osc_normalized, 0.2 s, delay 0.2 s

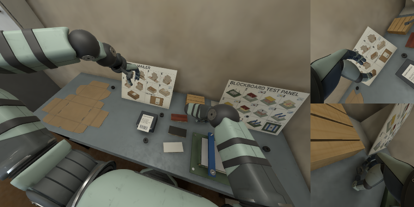R 576 -204 -1, 3 -5 -100, 39 -92 5, 22, tips 13 15 91, 14 63 92, 6 37 62, -8 34 56. L 483 244 349, 1 0 -100, -99 17 -1, 36, tips 12 -15 104, 20 -63 105, 6 -63 105, -8 -34 55. Base. Head 17 53. Camera 126 24 695, 58 18 -80, 29 -96 0

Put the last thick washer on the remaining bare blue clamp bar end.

[0.000, 0.000, 0.000, 0.000, 0.000, 0.000, 0.67, 0.000, 0.000, 0.000, 0.001, -0.019, 0.000, 0.000, 0.000, 0.000, 0.000, 0.000, 0.000, 0.000, 0.000, 0.000, 0.000, 0.000, 0.000, 0.12, 0.000, 0.000, 0.000, 0.000, 0.000, 0.000, 0.000, 0.000, 0.000, 0.000, 0.000, 0.000, 0.000, 0.000, 0.000, 0.000, 0.000]
